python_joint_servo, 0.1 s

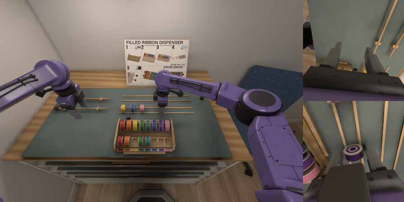R joints 94 18 76 74 -54 -95 -6, 567 -55 40, 0 0 -100, 100 0 0, 57. L joints 109 71 79 110 -44 -115 -13, 467 323 145, 0 0 -100, 100 0 0, 57. Torso joints 699. Base. Camera 129 0 593, 66 0 -75, 0 -100 0
right.servo_j([1.643, 0.314, 1.330, 1.298, -0.948, -1.652, -0.111])
right.gripper.move(0.057)
left.servo_j([1.896, 1.236, 1.371, 1.919, -0.771, -1.999, -0.230])
left.gripper.move(0.057)
torso.move(0.699)
base.move(0.000, 0.000, 0.000)

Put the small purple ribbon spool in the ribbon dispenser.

right.servo_j([1.642, 0.313, 1.331, 1.295, -0.948, -1.652, -0.112])
right.gripper.move(0.017)
